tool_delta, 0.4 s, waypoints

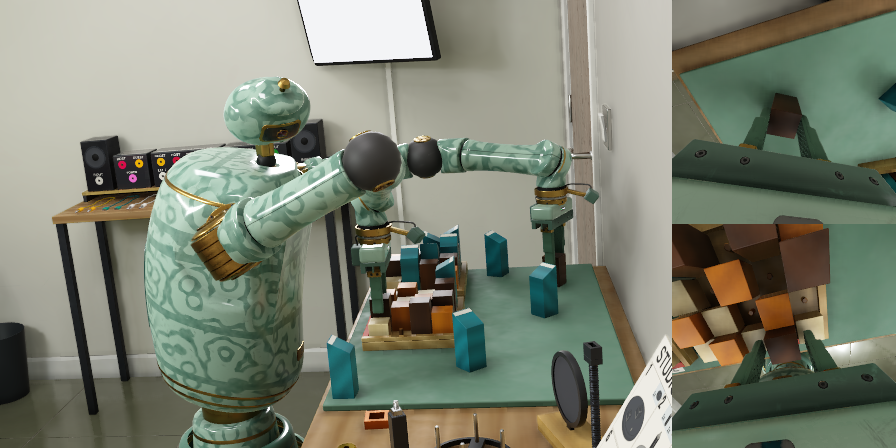R 29 553 1691, -1 100 0, -16 0 -99, 54. L 417 563 1915, 0 100 -1, -60 0 -80, 37. Base. Camera 638, -2 23 97, 99 10 0

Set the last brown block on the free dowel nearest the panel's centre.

R499510450500501501500 L493519439500500515463 B500500500
